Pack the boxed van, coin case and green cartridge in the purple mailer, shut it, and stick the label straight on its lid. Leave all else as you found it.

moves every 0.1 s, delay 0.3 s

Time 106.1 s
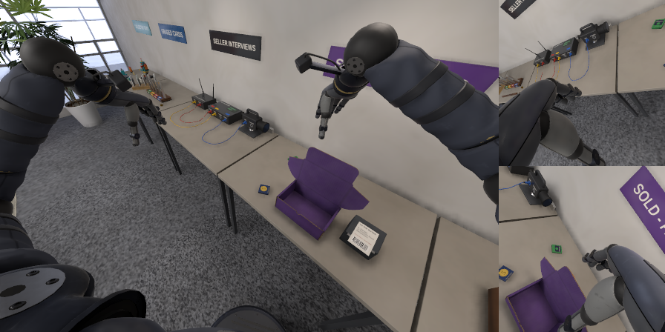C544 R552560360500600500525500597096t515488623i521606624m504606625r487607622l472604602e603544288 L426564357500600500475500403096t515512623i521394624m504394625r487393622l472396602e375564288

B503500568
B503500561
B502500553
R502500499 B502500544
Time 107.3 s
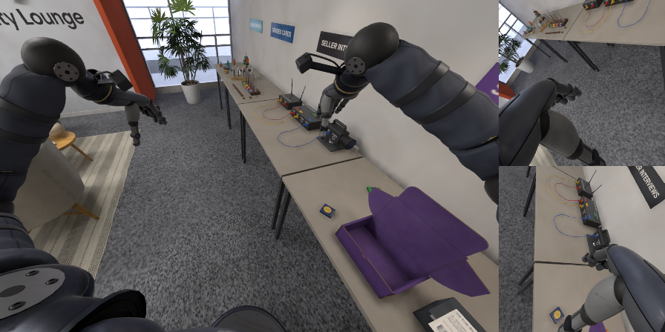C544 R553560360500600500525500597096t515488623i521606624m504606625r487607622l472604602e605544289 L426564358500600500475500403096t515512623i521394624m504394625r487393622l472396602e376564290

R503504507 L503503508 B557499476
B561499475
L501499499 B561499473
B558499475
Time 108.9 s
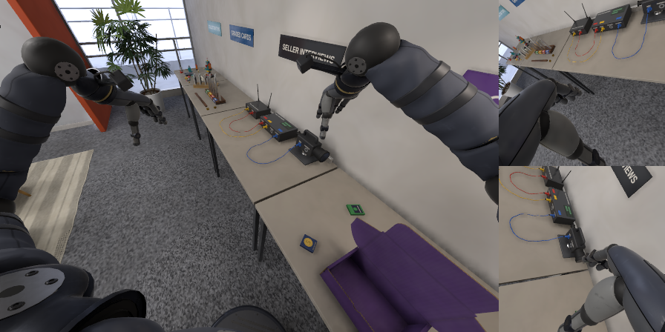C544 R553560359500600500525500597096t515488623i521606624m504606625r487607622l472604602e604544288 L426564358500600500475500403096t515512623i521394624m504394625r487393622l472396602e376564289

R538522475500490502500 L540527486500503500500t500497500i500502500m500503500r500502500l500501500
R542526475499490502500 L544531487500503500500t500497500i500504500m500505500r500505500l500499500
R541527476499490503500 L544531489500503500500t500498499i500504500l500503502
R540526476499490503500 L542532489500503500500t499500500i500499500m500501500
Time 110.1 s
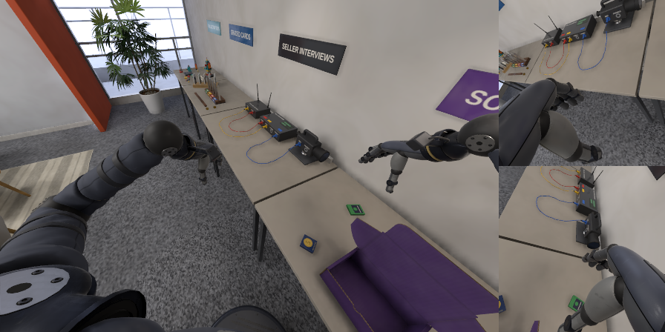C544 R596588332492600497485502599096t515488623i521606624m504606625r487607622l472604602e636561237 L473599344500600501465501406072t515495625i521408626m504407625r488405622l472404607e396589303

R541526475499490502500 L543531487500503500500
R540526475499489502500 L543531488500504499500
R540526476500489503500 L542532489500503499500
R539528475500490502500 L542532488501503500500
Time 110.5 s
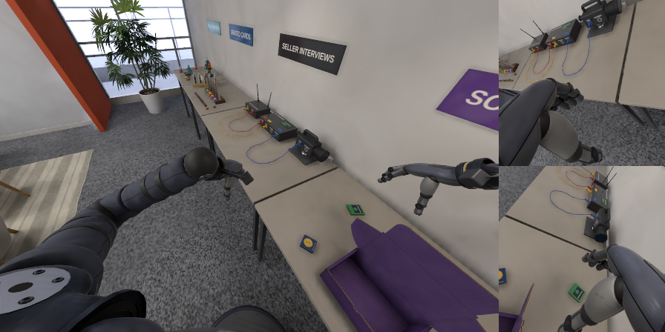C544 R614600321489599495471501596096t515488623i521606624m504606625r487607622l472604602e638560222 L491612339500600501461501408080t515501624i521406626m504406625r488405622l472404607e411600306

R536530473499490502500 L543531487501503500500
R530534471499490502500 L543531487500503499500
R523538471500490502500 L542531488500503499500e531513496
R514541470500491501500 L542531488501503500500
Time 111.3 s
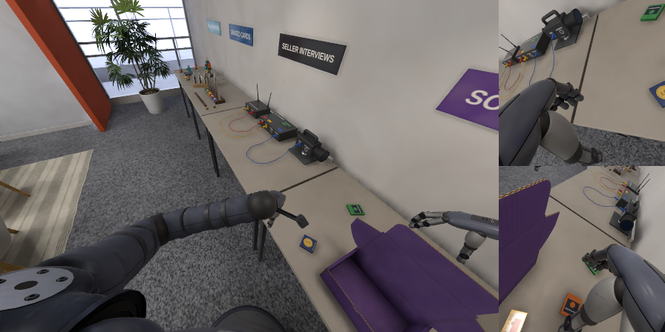C544 R639625300484598491446499584096t515488623i521606624m504606625r487607622l472604602e637560213 L526637330500600501453501412080t515501624i521406626m504406625r488405622l472404607e436613303

R492545472500495501500 L542531488500503500500e534504491
R492544473500494501500 L541530488501503500500
R493541474500495501500e499510503 L539528490501503499500
R495532479500496501500 L530523491500502499500
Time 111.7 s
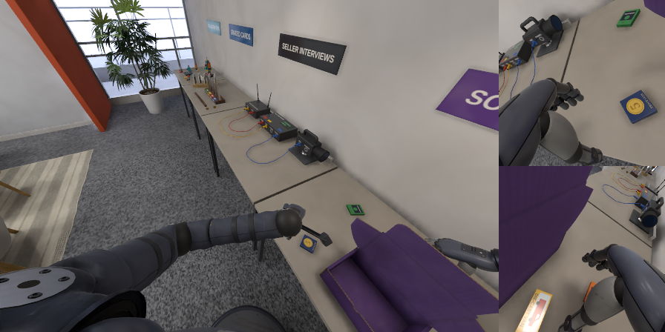C544 R637645287484598489439499579096t515488623i521606624m504606625r487607622l472604602e637562211 L544651324501600501449501414080t515501624i521406626m504406625r488405622l472404607e451617299

R497522486500497500500 L520515494500501499500e518496498
R497511493 L510507497e509495503
L503502500
hold
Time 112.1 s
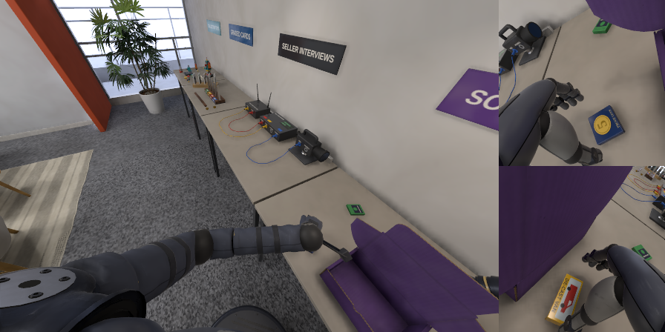C544 R634663276483598488433497574096t515488623i521606624m504606625r487607622l472604602e636567212 L561664319501600501445502416080t515501624i521406626m504406625r488405622l472404607e466617295

hold
R500500500
hold
R500501500 L499501500
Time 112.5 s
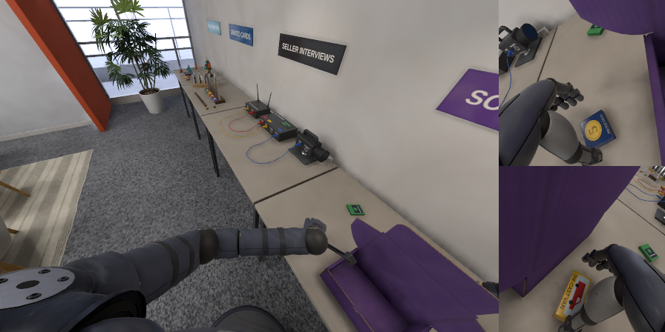C544 R634665275483598488432498574096t515488623i521606624m504606625r487607622l472604602e636568212 L563665319501600502445502416080t515501624i521406626m504406625r488405622l472404607e467617295

R500503500 L499503500
R499505500500501500500 L499505500
R499506500 L499506499e500498503
R500506500500501500500 L499506499e500497504
R500506500500502500500 L499506500501501500500e500498503
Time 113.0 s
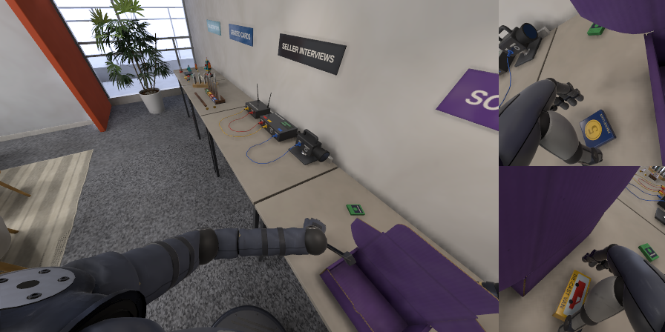C544 R634666275483598487433498574096t515488623i521606624m504606625r487607622l472604602e636568212 L563666319502600502445502416080t515501624i521406626m504406625r488405622l472404607e467617295

R500506500 L500505500e500499502
R500505500500501500500 L500505500e501499501
R500505500500501500500 L499505499e501499501
R500506500 L499506499e501499501
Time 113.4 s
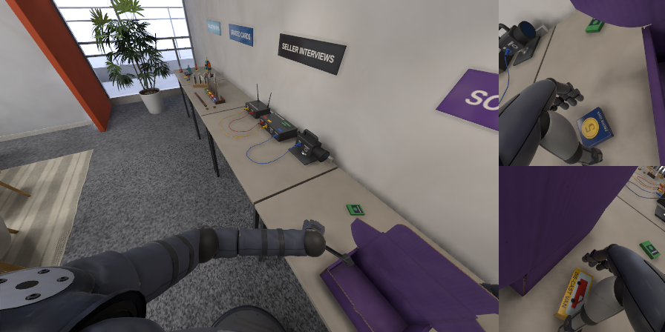C544 R634668275483598488434498575096t515488623i521606624m504606625r487607622l472604602e636570212 L563668319501600502445503417080t515501624i521406626m504406625r488405622l472404607e467616296

R500506500 L499506500e501499502
R500506500 L500506500e501499501
R500505500 L500505500e501499501
R500505500 L500505500e502499501
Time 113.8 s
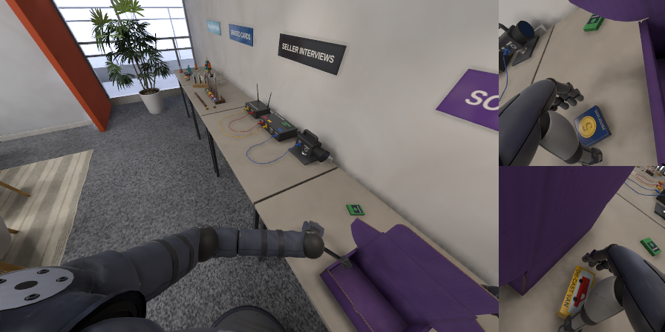C544 R634671275482598488435498576096t515488623i521606624m504606625r487607622l472604602e635572213 L563671319501600502445503417080t515501624i521406626m504406625r488405622l472404607e467616297

R500506500 L500505500e502499501
R500506500 L500505500e502499501
R499505500 L500505500e501499502
R500505500 L499506500e501499502
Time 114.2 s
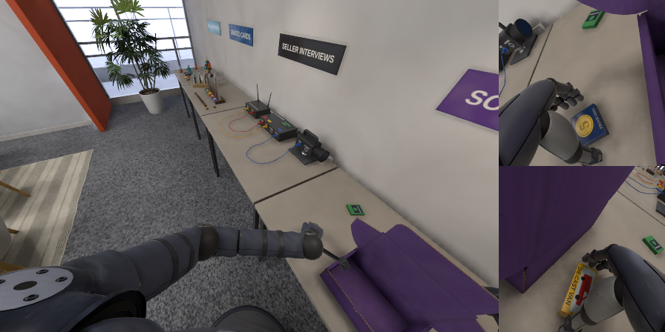C544 R634673275482598488435498576096t515488623i521606624m504606625r487607622l472604602e635573214 L563673319502600502445503417080t515501624i521406626m504406625r488405622l472404607e467615297

R500506500 L499506500
R500506500 L499506500
R500499500 L500499500
R499499499
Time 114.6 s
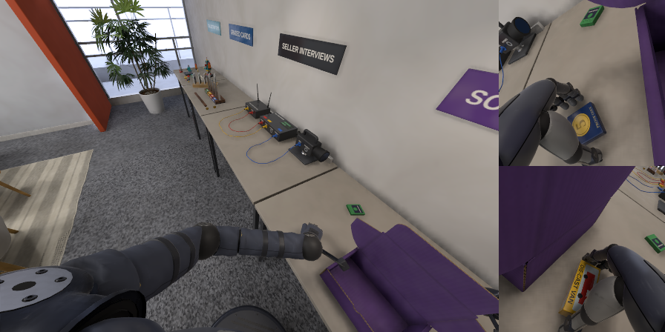C544 R634675275482598488435498576096t515488623i521606624m504606625r487607622l472604602e635575215 L563675319502600502445503417080t515501624i521406626m504406625r488405622l472404607e468615298

R500500500
hold
hold
hold
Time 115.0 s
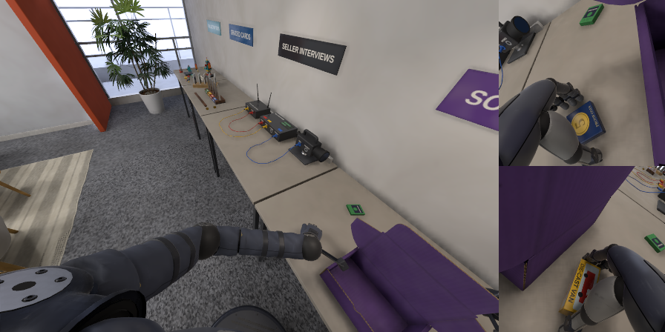C544 R634676275482598488435497576096t515488623i521606624m504606625r487607622l472604602e634575215 L563676319502600502445503417080t515501624i521406626m504406625r488405622l472404607e468615298

R499497500500501500500t500504501i500496501m500496500r500496500l500497502 L500500499t500494500i500503500m500504500r500504500l500503501
R499495501m500495500r500495500 L500501499500499501500i500504500m500505500r500505500l500504502
Rt500504501i500494501m500495500r500495500l500497502 Lt500494500m500505500r500505500
Rt500507500i500494500m500495500r500495500l500496502 Lt500494500i500504500m500505500r500505500l501508501
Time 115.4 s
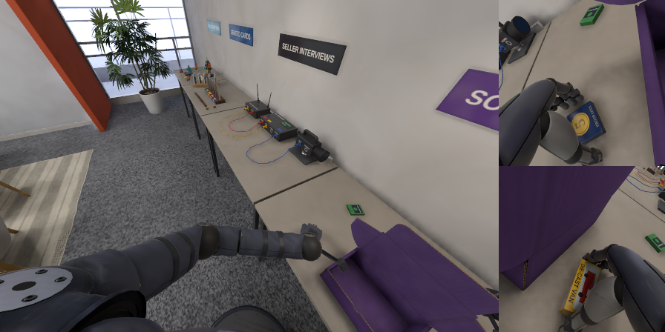C544 R634676275482598488435498576096t515488623i521606624m504606625r487607622l472604602e635575215 L563676319502600502445503417080t515501624i521406626m504406625r488405622l472404607e468615298

Rt500506500i500495500m500495500r500495500 L500500500t500494500m500505500r500505500
Rt500505500i500496500m500495500r500495500l500497501 Lt500494500i500504500m500505500r500505500l500506500
Rt500505500i500495500m500495500r500495500 Lt500495500i500504500m500505500r500505500l500505500
Rt500501500i500499500m500495500r500495500 Lt500495500m500505500r500505500l500506500
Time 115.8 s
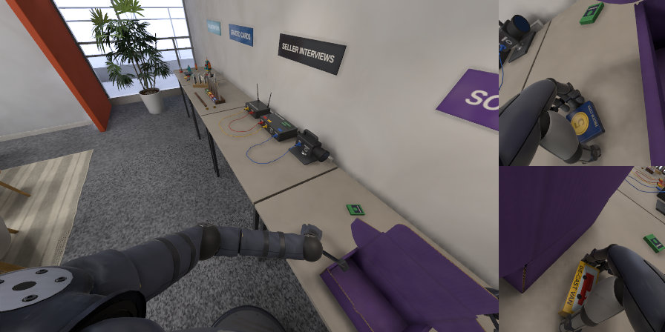C544 R634674275482598488436497577087t515496624i521597625m504599625r488599622l472599605e635574214 L563676318501600502445502416067t515494624i521411626m504413625r488412622l473413609e468615297

Rt500502500m500499500r500495500l501495503 Lt500495500i500504500m500505500r500505500l500506500
Rt500509501i500497500r500499500 Lt500495500i500504500m500505500r500505500l500506500
Rt500516501i500494501m500498500r500499500 Lt500500501i500504500m499500500r500505500l500506500
Rt500519501i500492501m500496500 Li500504500m500499500r500499500l500506500
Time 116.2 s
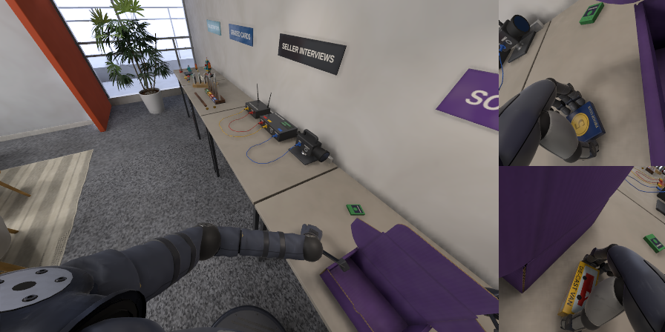C544 R634674275482598488436497577082t515497624i521595625m504595625r488594622l472597606e635574214 L563676318501600502445502416057t515489624i521415626m504418625r488418622l473419609e468615297

R500495500t499517501 L500496500i500505500r500499500l500505500
R500485500i500490501m500494500l500499501 L500486499t500500499i500505500l500505500e499491511
R501473500r501497500 L498474499t500495499i500501499m500502499l500494500e497486518
R504462502500501500500 L491465497500499500500t501488499i500503499m500503499r500501500l500493500e492488517
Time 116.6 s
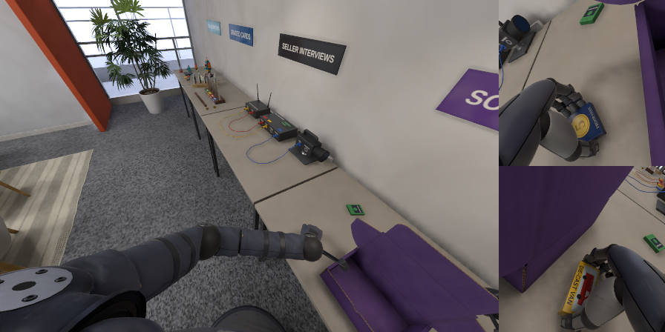C544 R634674275482598488436497577080t516500624i521595625m504596625r487595621l473592608e635574214 L563676318501600502445502416055t515489625i521420626m504419625r488420622l473428609e468615297

R508456504500502500500t500517501i499491501m500495500 L482464493499498501500t501483498i500506499m500504499r500502500e485494513
R513454506500503500500 L470470489499496501500t501486499m500503500e476499509
R517456508500504500500 L461477487500494500500t501487499i500512499m500505500r500502500l500502500e469502505
R518459508500504500500 L457480486500494500500i499513499r500502500
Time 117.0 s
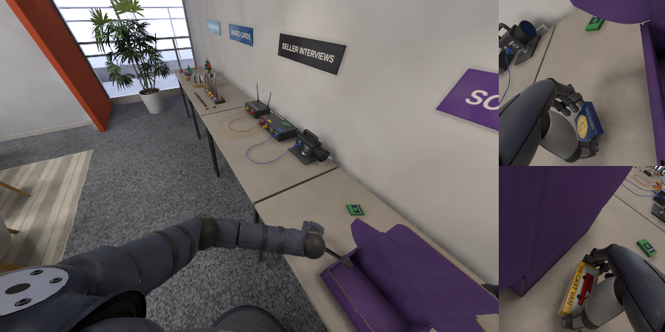C544 R635664275482598488436498577080t515499624i521594625m504595625r488594621l473589609e636567211 L561666318501600502446503416052t515488624i521420625m504421625r488420622l473425609e466611303

R516464507500504500500 L456481485499494501500t501487498
R512472505 L456481484499494501500t501485498r500502500
R508482503500502500500 L458481485499494500500
R504492502 L460483486499495500500e471499500
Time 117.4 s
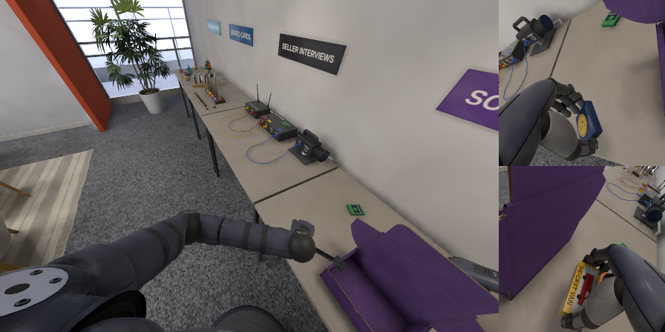C544 R643644279482598490441498581080t515499624i521594626m504595625r488594621l473589609e637557207 L544654312500600502453502412049t515486625i521420625m504423625r488423622l472425609e451612305

L464485488499495501500t502485498r500502500
L472488491500496501500
L483493494
L492497497r500502500
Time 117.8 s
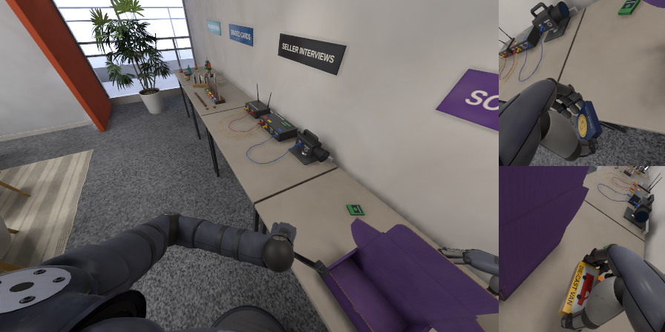C544 R646637280482598490443498582080t515499624i521594626m504595625r488594621l473589609e637556206 L527646305501600501460501408049t515486624i521420626m504423625r488425622l472425609e438612305

hold
hold
Lr500502500
B500500496
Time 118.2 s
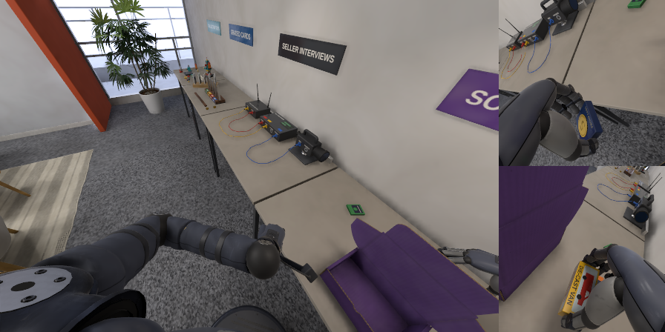C544 R646637280482598490443498582080t515499624i521594626m504595625r488594621l473589609e637556206 L520643303500600501463501407049t515486624i521420626m504423625r488426622l472425609e435612304

B500500489
L500500499 B500500479
R500500499 B500500469
R501500498 L501500499 B500500459
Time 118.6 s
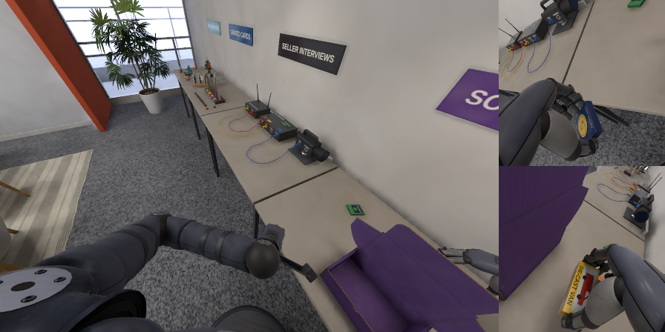C544 R646637280482598490443498582080t515499624i521594626m504595625r488594621l473589609e637556206 L520643303500600501463501407049t515486624i521420626m504423625r488429622l472425609e435611304

B500500451
B500500444
R500500499 B500500437
L500499499 B500500431
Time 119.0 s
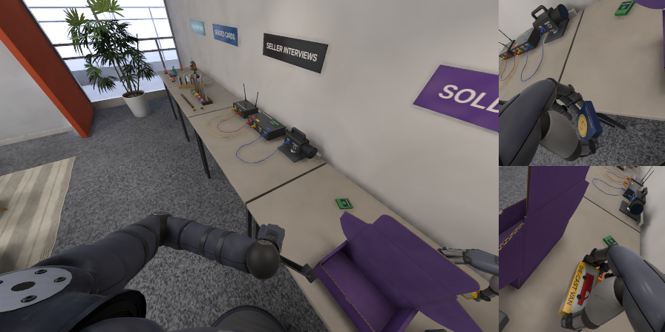C544 R646637280482598490443498582080t515499624i521594626m504595625r488594621l473589609e637556203 L520644303500600501463501407049t515486624i521420626m504423625r488429622l472425609e437612305

B500500426
R500499499 B500500423
L500500500 B500500420
L500500500 B500500418
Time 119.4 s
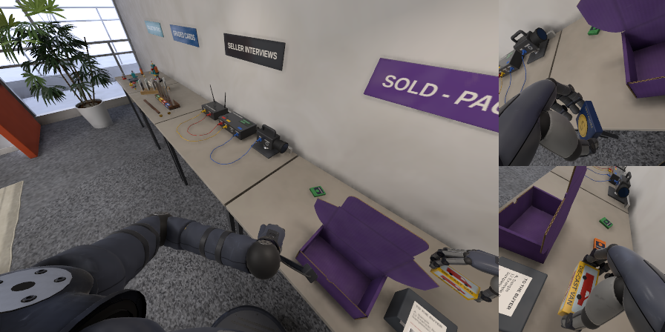C544 R646637280482598490443498582080t515499624i521594626m504595625r488594621l473589609e637556202 L520643303500600501462501407049t515486624i521420626m504423625r488429622l472425609e438612306

B500500417
R500500499 B500500417
B500500419
B501500423
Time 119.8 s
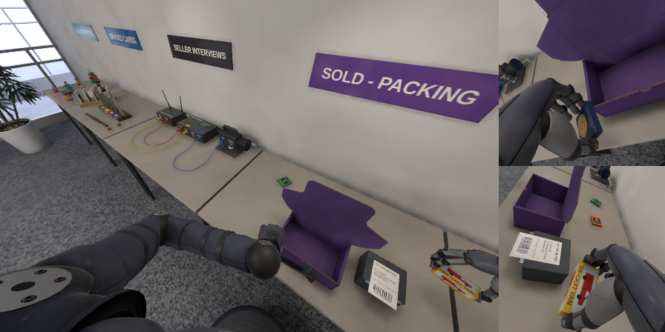C544 R646637279482598490443498582080t515499624i521594626m504595625r488594621l473589609e637555206 L521643303500600501463501407049t515486624i521420626m504423625r488429622l472425609e435612304

R499499500 B501500427
Lt500486498r500499500 B500500432
B500500438
R499499500 B500500446
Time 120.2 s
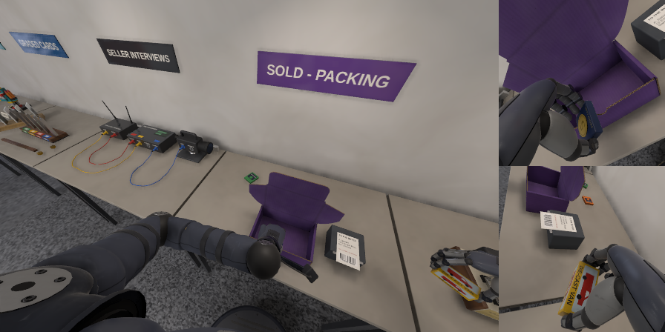C544 R646638279482598490443497582080t515499624i521594626m504595625r488594621l473589609e636555202 L521643303500600501463501407049t515486624i521420626m504423625r488429622l472425609e438612306

B500500453
B500500462
R499500501t501516500r500497501 B500500471
R499500502 L498500501 B500500481
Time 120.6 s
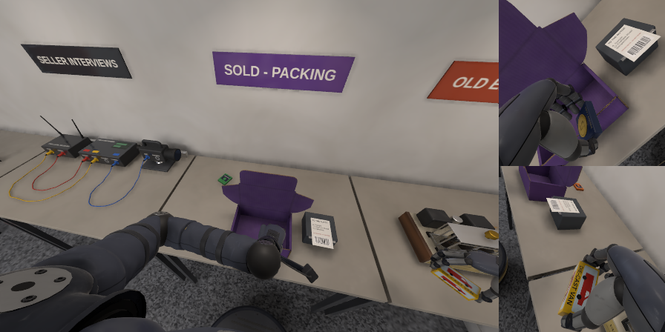C544 R646637280482598490443498582080t515499624i521594626m504595625r488594621l473589609e636555204 L521643303500600501463501407049t514486624i521420626m504423625r488428622l472425609e437612305

B500500490
R499499501
R499499501
hold
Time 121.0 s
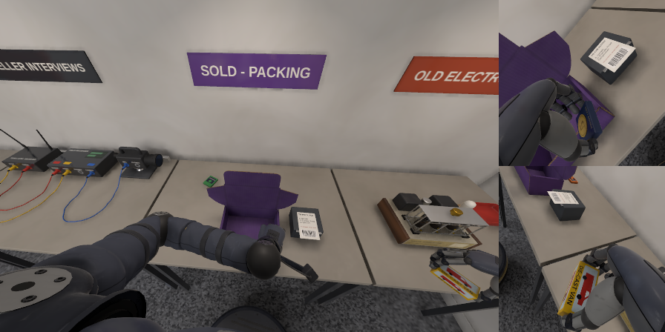C544 R646638280482598490443498582080t516499624i521594626m504595625r487594622l473589609e637556206 L520643303500600501463501407049t514486624i521420626m504423625r488428622l472425609e435612304

hold
hold
R488501505500503500500 L492501508501498503500
R474502512500506500500t499516501r501499500 L483502517502495507500t502486498m500504498r500501500
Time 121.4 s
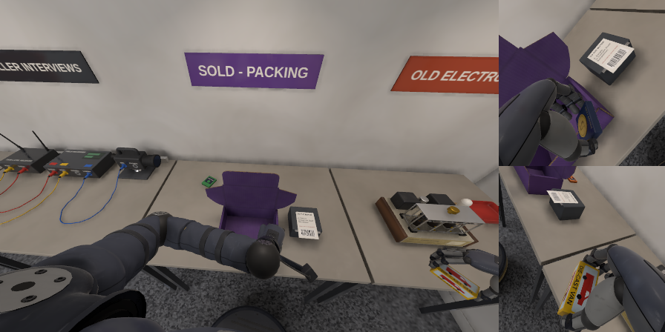C544 R646637280482598490443498582080t516499624i521594626m504595625r487594622l473589609e637556206 L520643303500600501462501407049t514486624i521420626m504423625r488428622l472425609e435612304

R462503518500509500500 L474503527503492511500
R455503521500511500500 L469504532504490513500
R451504522500511500500 L467505535504489514500e492489509
R451504523500511500500 L467505535504490514500e492488509
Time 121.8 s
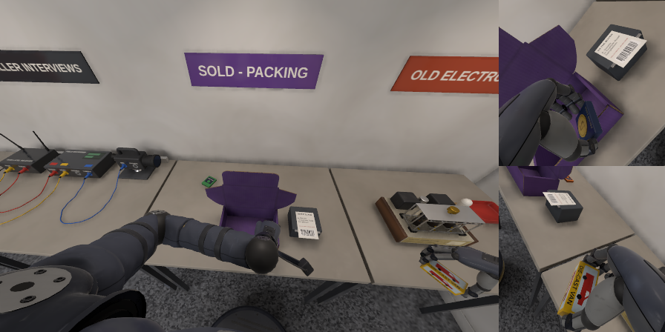C544 R636638285481598491449498586080t515499624i521594626m504595625r487594622l473589609e637554205 L514644310490599503469500405049t515486624i521420626m504423624r488429622l472425609e433610305

R451504523500512500500 L468505535504490514500e493489508
R450504523501512500500 L470505532504491513500e495491506
R450504523501512500500 L477503525503493511500e497493505
R452503523500511500500 L484502518502495508500e498495504
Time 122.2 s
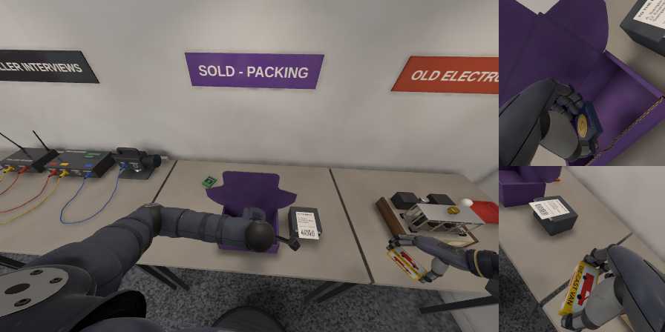C544 R616640294480598494464499593080t515499624i521594626m504595625r487595622l473589609e637556206 L499647325470595506484501401049t515486624i521420626m504424624r488429622l472425609e429606309

R453503522500511500500 L492501509501497504500
R453504522500512500500 L497501503501499501500
R453504523501512500500
R452504523501512500500
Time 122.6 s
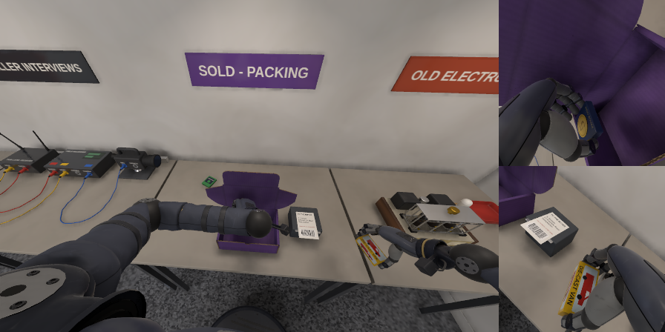C544 R594642304480598497480498598080t515499624i521594626m504595625r487595622l473589609e637565213 L491648333458591505492502400049t515486624i521420626m504424624r488429622l472425609e428603310

R453504523501512500500
R455503523500512500500
R462502518500510500500
R472502513501507500500
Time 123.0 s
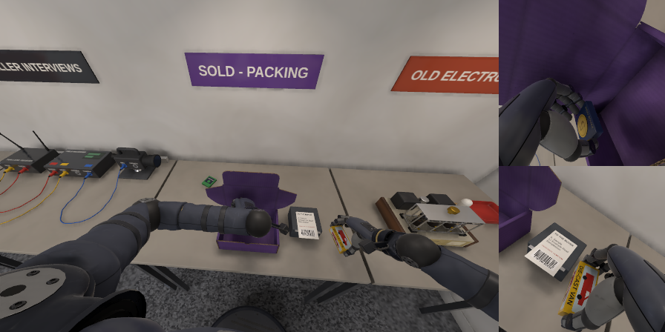C544 R574644314479598502497497600080t515499624i521594626m504595625r487595622l473589609e632582225 L491648333458591506492503400049t515486624i521420626m504424624r488429622l472425609e428603310

R485501507
R495500502500501500500
hold
hold
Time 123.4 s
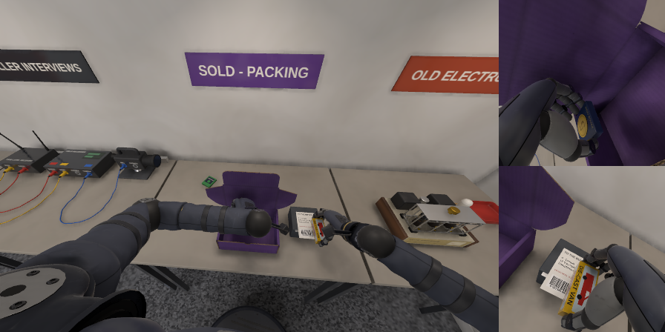C544 R562645320479598504508497600080t515499624i521594626m504595625r487595622l473589609e625594233 L491648333458591506492502400049t515486624i521420626m504424624r488429622l472425609e428603310

L500511500
L500523500
L499534499
L500538500
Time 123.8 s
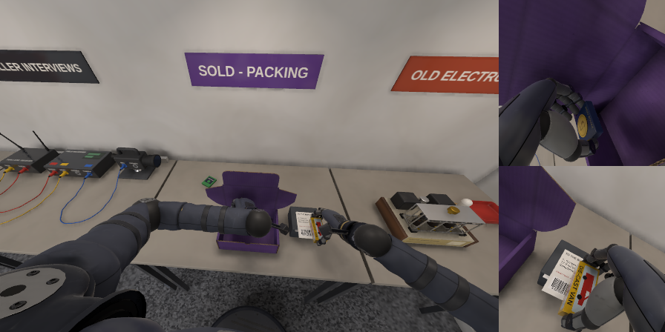C544 R561645320479598504508497600080t515499624i521594626m504595625r487595622l473589609e625594234 L491649333458591506492503400049t515486624i521420626m504424624r488429622l472425609e428604310

L500536500e503508493
L500530500
L500523500
L500516499
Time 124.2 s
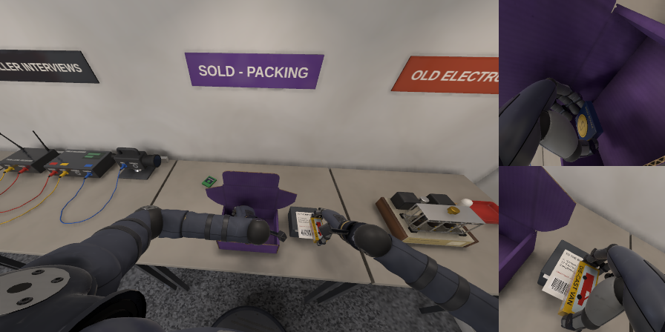C544 R561645320479598504508497600080t515499624i521594626m504595625r487595622l473589609e625594234 L491664333458590506492502400049t515486624i521420626m504424624r488429622l472425609e429608306

L500507500
Lt500485498m501504499r500499500
L500500500
hold
